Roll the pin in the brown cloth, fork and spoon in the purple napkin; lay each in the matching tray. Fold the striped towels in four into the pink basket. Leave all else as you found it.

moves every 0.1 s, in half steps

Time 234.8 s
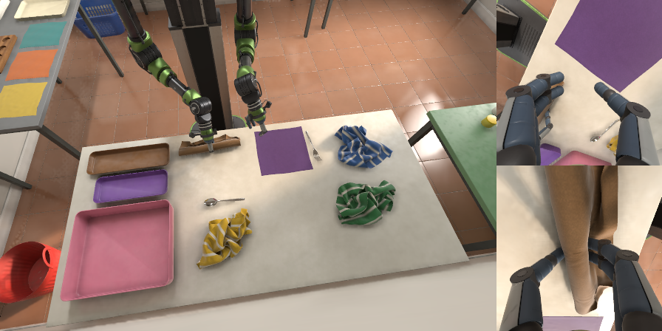C564 R450759405500600500479500598030t500471646i512518648m488518648e384682479 L508729410500600500563500422045t500532646i512469647m488469647e495680510

hold
hold
R500490502
R500480502
R498466500
R496456500
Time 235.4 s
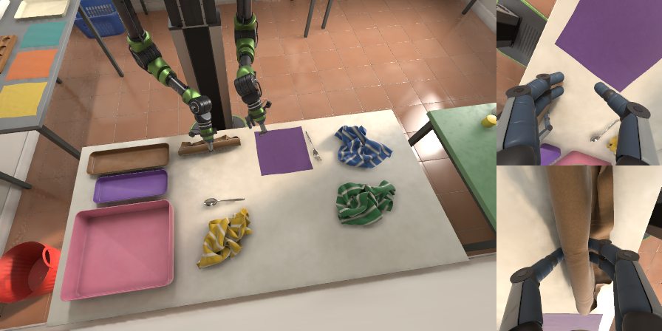C564 R450758405501600500479500598028t500472645i512518647m488518647e384682479 L508729410500600500563500422045t500532646i512469647m488469647e495680510

R489446495500502502500
R481444490500504502500
R474446484500506500500
R470452483500506500500
R466456483498506500500
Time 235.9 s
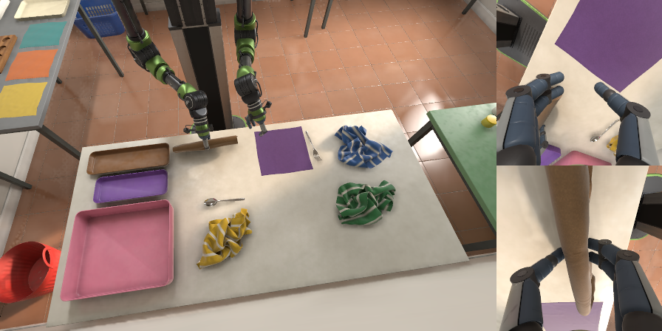C564 R447747403500600500481500598028t500472645i512518648m488518647e382681481 L508729410500600500563500422045t500532646i512469647m488469647e495680510

R462462483
R456466482494504499500
R454470480492504499500
R452474478488504499500
R452478480488504499500
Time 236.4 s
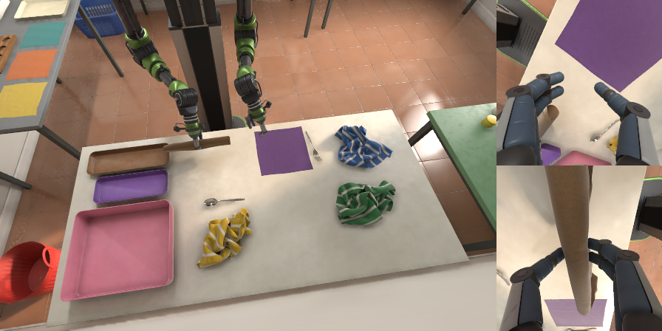C564 R437739398501600496485504599028t500472645i512518648m488518647e380681485 L507729410500600500563500422045t500532646i512469647m488469647e495680510

R458484484490502499500
R467488487492502499500
R479494494
hold
hold
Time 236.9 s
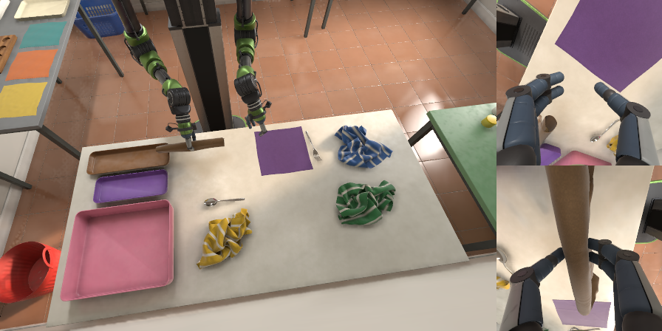C564 R431737395502600491486509599028t500472645i512518648m488518647e378681488 L507729410500600500563500422045t500532646i512469647m488469647e495680510

hold
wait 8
B500499500
B500498500
B500497500
B500496500
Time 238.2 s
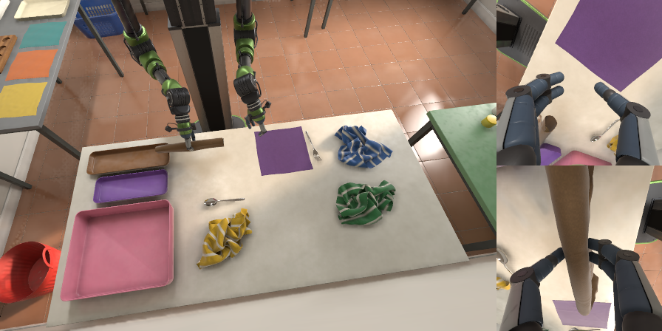C564 R431737395501600491486509599028t500472645i512518648m488518647e377681488 L507729409500600500563500422045t500532646i512469647m488469647e494680509

B500495500
B500494500
B500494500
B500493500
B500492500
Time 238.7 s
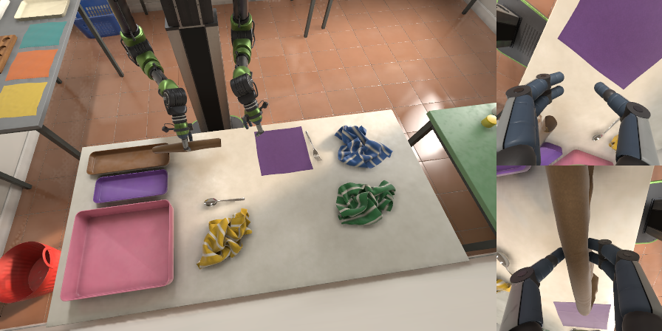C564 R427737395501600491486509599028t500472645i512518648m488518647e374681488 L503729409500600500563500422045t500532646i512469647m488469647e491680509

B500491500
B500491500
B500490500
B500489500
B500489500
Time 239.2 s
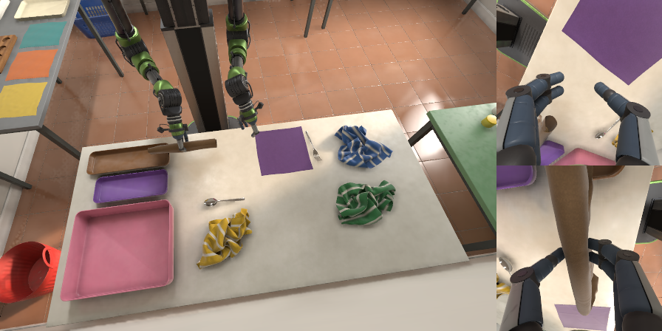C564 R422737394501600491486509599028t500472645i512518648m488518647e369681487 L498729408500600500563500422045t500532646i512469647m488469647e486680508

B500490499
B500490499
B500489500
B500489500
B500489500
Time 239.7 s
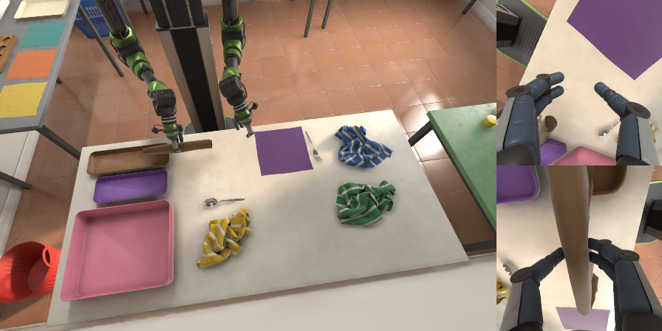C564 R416737393501600491486509599028t500472645i512518648m488518647e363681486 L492729407500600500562500422045t500532646i512469647m488469647e480680507

B500490500
B500490500
B499491500
B499491500
B500492500
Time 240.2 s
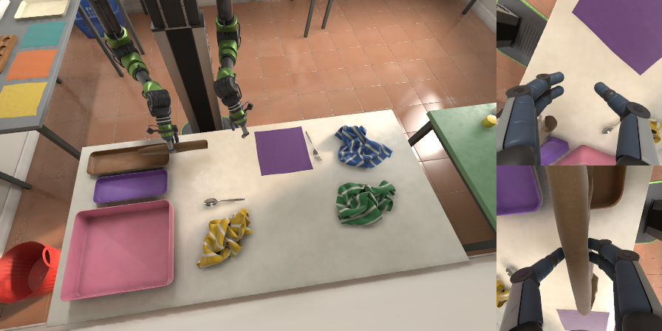C564 R411737393501600491486509599028t500472645i512518648m488518647e358681486 L487729407500600500562500422045t500532646i512469647m488469647e475680507

B500493500
B500494500
B500494500
B500495500
B500496500
